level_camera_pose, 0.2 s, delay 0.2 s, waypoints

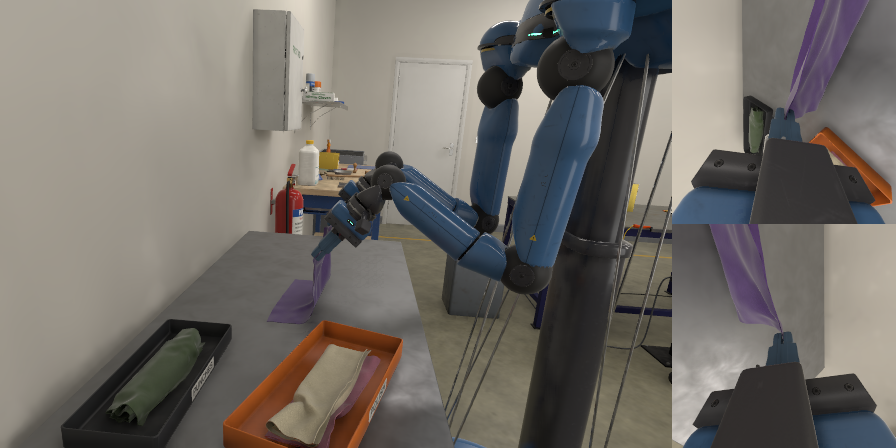R 7 289 1159, -64 76 5, -76 -64 6, 2. L -23 301 917, -64 77 5, 76 64 -7, 2. Base. Camera 469, 1 24 97, 100 -5 0
R502572540436576505424436506002 L494575479436577505576564493002 B500500500

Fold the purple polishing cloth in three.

R510581539436576505424435506000 L502583478436576505576565494000 B500501500
